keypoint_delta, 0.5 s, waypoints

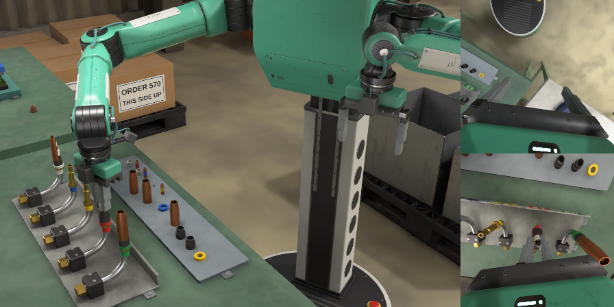R -303 738 1142, 0 100 0, 78 0 -63, 16. L 286 553 1085, 0 100 0, 85 0 -52, 110. Base. Camera 884, 0 47 88, 100 1 0

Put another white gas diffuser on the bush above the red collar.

R500506500512499489487499509 L500500500 B500500500
